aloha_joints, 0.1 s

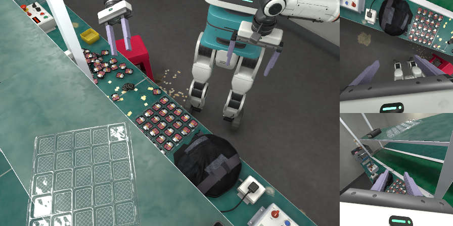R joints 0 82 15 110 -75 46 -167, 542 -355 409, 75 48 -45, 25 -84 -47, 55. L joints 115 27 -90 90 -67 100 -115, 448 103 401, 0 0 -100, 0 -100 0, 128. Torso joints 402. Camera 1148 64 1086, -51 -19 -84, -35 94 0
[2.007, 0.469, -1.578, 1.575, -1.176, 1.750, -2.000, 1.00, -0.002, 1.434, 0.270, 1.913, -1.302, 0.807, -2.914, 0.43, 0.402]

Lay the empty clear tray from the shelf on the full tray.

[2.006, 0.501, -1.578, 1.580, -1.183, 1.765, -2.024, 1.00, 0.027, 1.436, 0.242, 1.906, -1.300, 0.809, -2.941, 0.24, 0.402]
